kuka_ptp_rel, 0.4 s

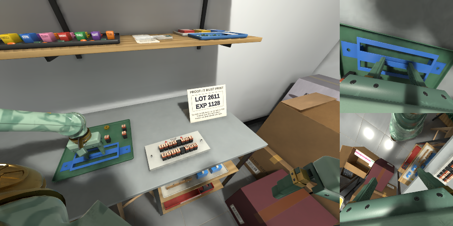R joints 109 55 -80 138 -114 121 -137, 328 -199 1057, -1 0 -100, 0 100 0, 110. L joints 46 106 -75 124 97 -62 84, 264 487 841, 0 0 -100, -70 71 0, 59. Torso joints 299. Base. Head 26 40. Camera 158 37 1344, 69 33 -64, 43 -90 0

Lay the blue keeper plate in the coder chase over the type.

R: PTP_REL {A1 0.05, A2 -0.01, A3 0.04, A4 0.00, A5 0.04, A6 0.04, A7 0.00}
L: PTP_REL {A1 3.61, A2 5.11, A3 3.69, A4 3.14, A5 8.35, A6 -6.41, A7 -1.27}
L: GRIP(49.4)
